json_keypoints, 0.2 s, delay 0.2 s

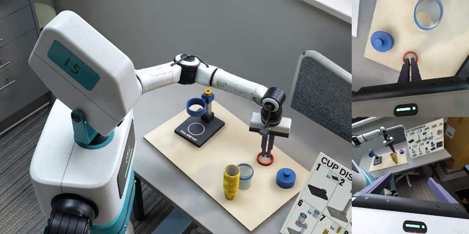R 254 -276 362, 49 61 -63, 57 -77 -31, 128. L 526 381 50, 0 0 -100, -99 12 0, 6. Base. Camera 428 -928 1590, -11 68 -73, 99 14 -2
{"right": {"points": [195.8, -348.8, 437.5, 212.3, -219.0, 385.1, 296.1, -332.3, 339.8]}, "left": {"points": [525.7, 381.1, 169.6, 512.9, 382.8, 49.6, 538.3, 379.8, 49.6]}, "base": [0.0, 0.0, 0.000]}

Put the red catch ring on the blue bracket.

{"right": {"points": [195.8, -348.9, 437.5, 212.3, -219.1, 385.1, 296.1, -332.3, 339.8]}, "left": {"points": [525.1, 380.8, 146.7, 511.4, 382.6, 26.7, 539.1, 379.3, 26.7]}, "base": [-0.3, 0.0, 0.000]}
